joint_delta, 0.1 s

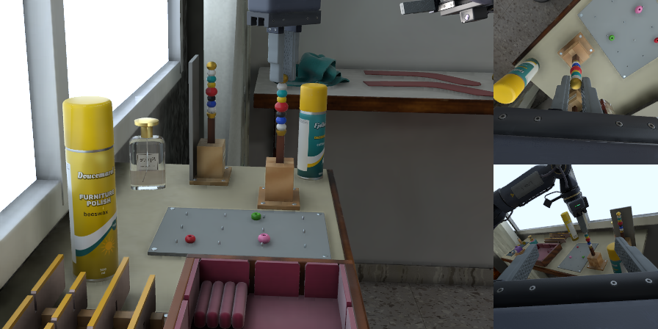R joints 76 -3 -6 140 64 93 38, 278 -301 310, 84 54 -7, 50 -82 -28, 110. L joints -19 77 59 46 112 -95 -167, 531 -141 206, 0 0 -100, 72 69 0, 16. Torso joints 499. Camera 561 888 374, 2 -96 -29, -100 -3 2

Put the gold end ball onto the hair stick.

L500501500500500500501514
